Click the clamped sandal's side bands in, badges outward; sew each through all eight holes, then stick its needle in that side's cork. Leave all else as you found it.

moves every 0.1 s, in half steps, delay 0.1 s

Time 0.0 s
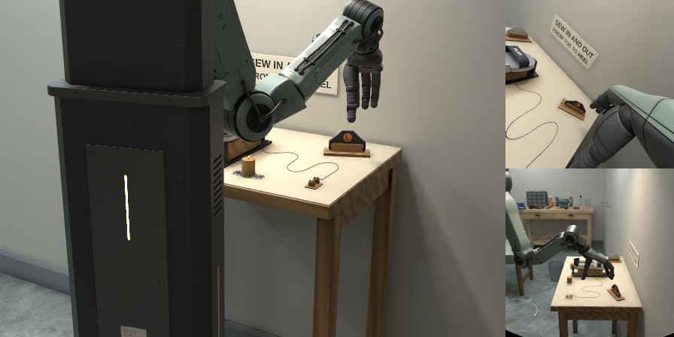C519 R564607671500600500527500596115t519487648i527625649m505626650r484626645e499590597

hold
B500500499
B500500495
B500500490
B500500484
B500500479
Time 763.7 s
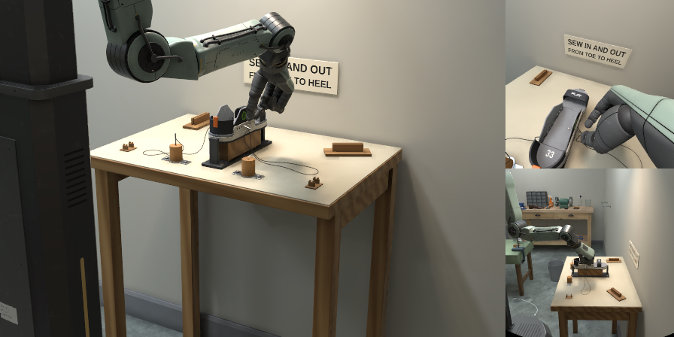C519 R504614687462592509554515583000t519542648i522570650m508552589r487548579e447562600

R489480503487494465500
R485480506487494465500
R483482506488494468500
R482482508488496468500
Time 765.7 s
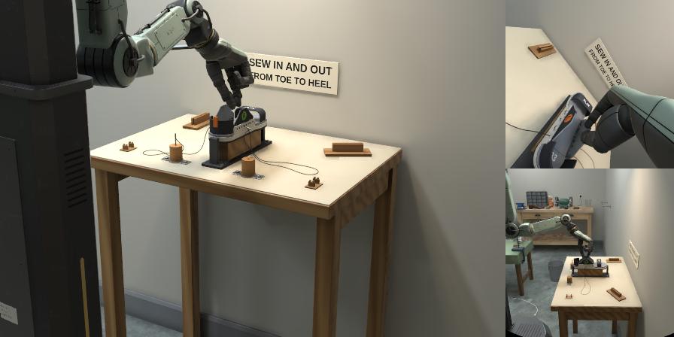C519 R491609693529594485550498586000t519543648i522569650m508552589r486548579e434564594

R507544495i500499500m500500499r501500500
R510536494i500500501m500500501r500500501
R507528495i500501500
R504518497
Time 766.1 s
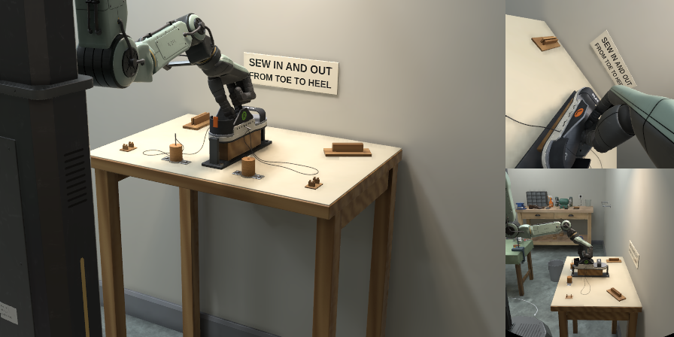C519 R493618692529594485550498586000t519543648i522569651m508552589r487548579e434564593

R500510500
hold
hold
hold
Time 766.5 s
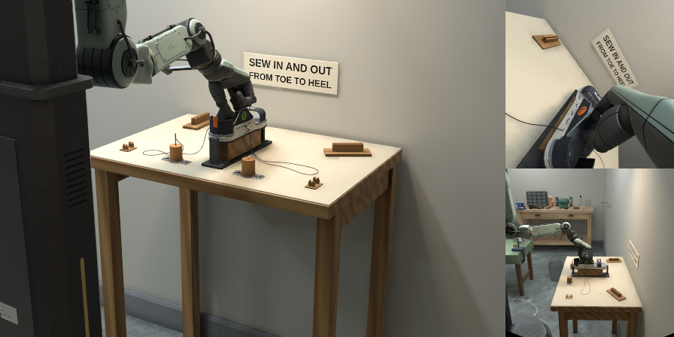C519 R493620692529594485550498586000t519543648i522570650m508552590r487548580e434564592

hold
hold
Ri500500501
R500502500
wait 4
Ri499502500
hold
hold
hold
Rt500501500i500499500
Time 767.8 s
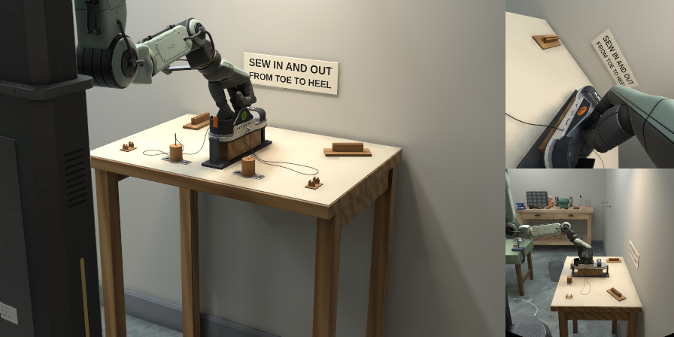C519 R493620692529594485550498586000t519543648i521569650m508552590r487548580e433564592

Rt500504500i501495500
hold
Rt500504500i501494500
R499504497498500499500t500504500
R499504497t500501500
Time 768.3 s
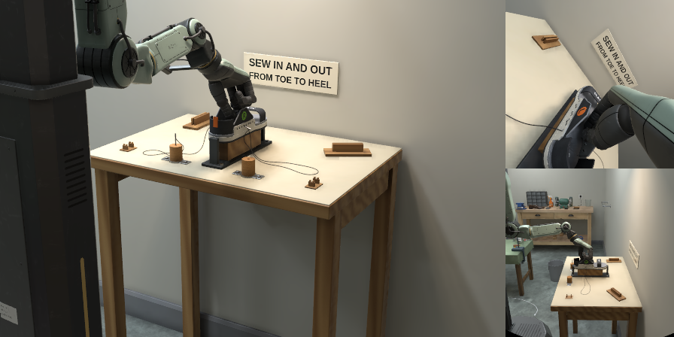C519 R493620692530594485550498586000t519547649i522566651m508552590r487548580e433564592

Rm500500499r500500499
Rm500500498r500500498
Rt501502499i501495498m500500497
Rr500500498
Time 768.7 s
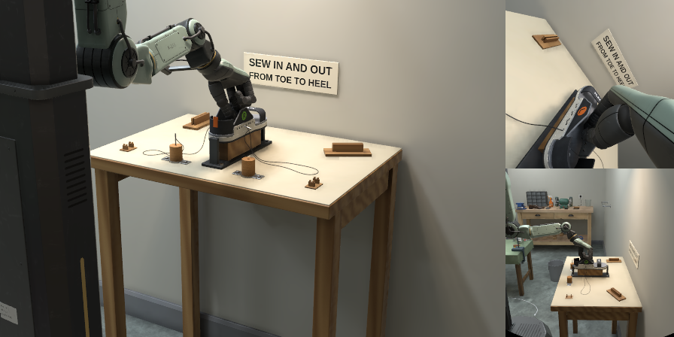C519 R493620692530594485550498586000t519547649i522566651m508552589r487548579e433564592

R499502497t500503499
hold
Rt500502500
R500500500
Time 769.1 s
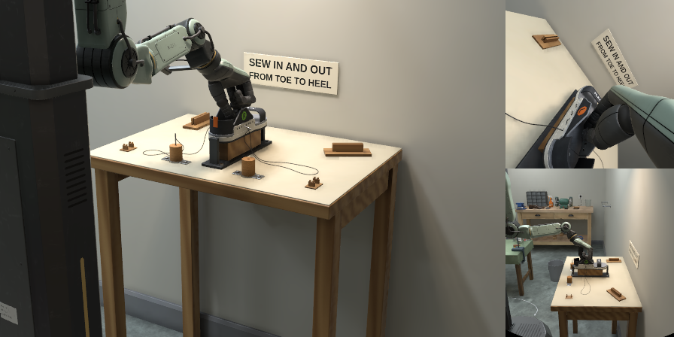C519 R493620692530594485550498586000t520547648i522565651m508552587r487548577e433564592

hold
hold
hold
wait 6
R498500499
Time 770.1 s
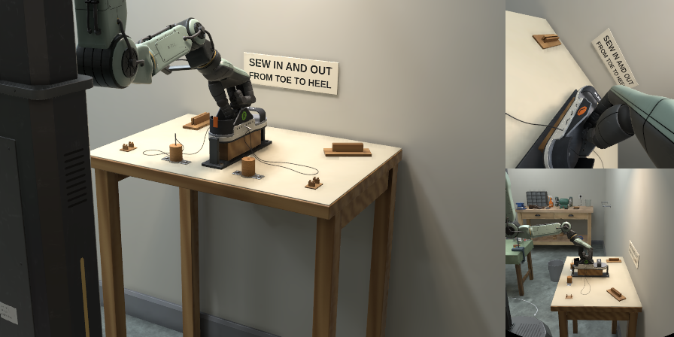C519 R493620692530594485550498586000t519547649i522565650m508552587r487548577e433564592

hold
hold
hold
R499500502
hold
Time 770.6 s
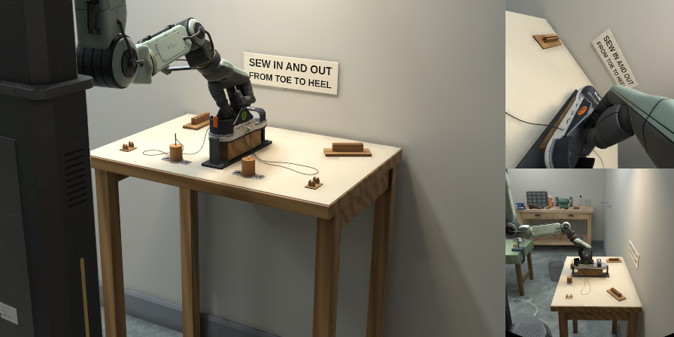C519 R493620692530594485550498586000t519547649i522564650m508552587r487548577e433564592

hold
hold
Rt500502500i500498500
Rt500501500i500501500
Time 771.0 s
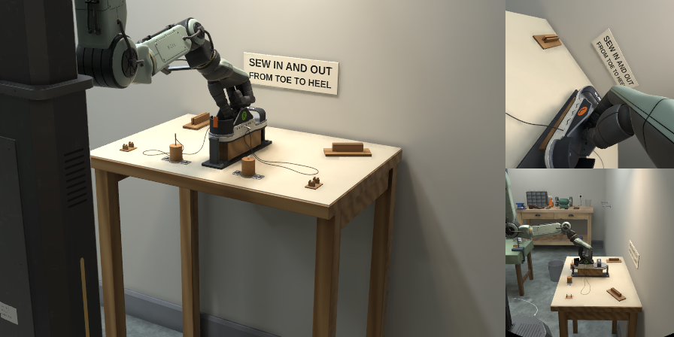C519 R492620692530594485550498586000t519547649i522564650m508552587r487548577e433564592

Rt500499500
hold
Rt500498500i500501500
Rt500498500i500502500
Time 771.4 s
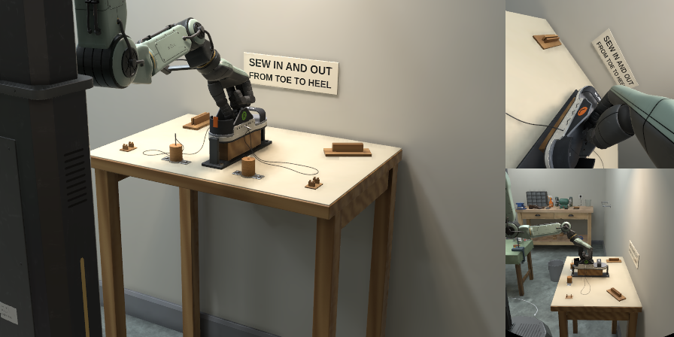C519 R492620692530594485550498586000t519546649i522566650m508552587r487548577e433564592

Rt500496500i499504500
Rt500497500i499505500
Ri499503500
Rt501500500i500501500m500500502r500500501
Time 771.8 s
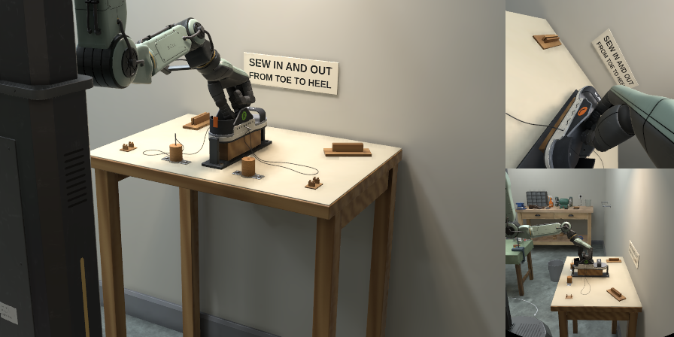C519 R492620692530594485550498586000t519542649i522570650m508552587r487548577e433564592

Rr500500502
Rm500500502
Rr500500502
Rr500500501
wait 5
R501500498
R502500496499500497500
R502500496
hold
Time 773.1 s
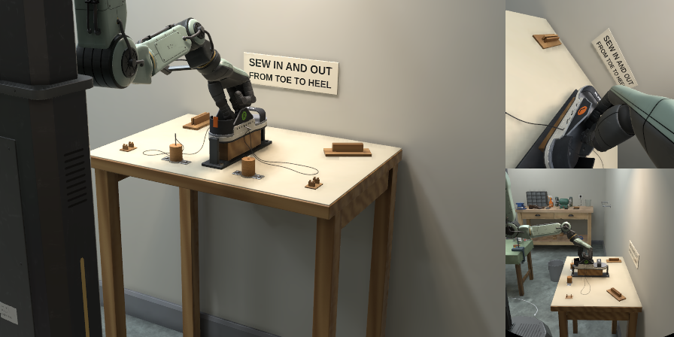C519 R493620692530594485550498586000t520542649i522570650m508552589r487548580e433564592

Rt499500499
hold
hold
hold
Rt499501500
hold
hold
R500502500t498500500
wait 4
Rt499503500i500496500m500500501
Rt500504500i501495500
